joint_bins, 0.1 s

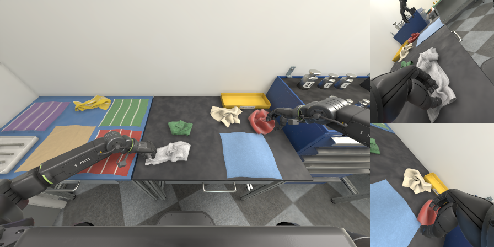R joints 104 85 -116 106 -102 42 -164, 496 -409 953, 0 0 -100, 98 18 0, 44, tips 13 11 104, 18 67 105, 3 68 105, -11 68 102, -23 70 92. L joints 28 60 -54 115 -106 48 150, 399 172 816, 0 -1 -100, -34 94 -1, 14, tips 12 -20 105, 20 -48 106, 5 -47 106, -8 -34 55, -18 -33 50. Torso joints 731. Base. Head 0 50. Camera 128 -2 1397, 64 0 -77, 0 -100 0

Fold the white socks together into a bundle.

128 128 128 128 128 128 128 141 128 128 128 128 128 128 128 128 128 128 128 128 128 128 128 128 127 128 128 127 128 129 32 128 128 128 128 128 128 128 129 128 128 128 128 128 128 128 128 128 128 128 128 128
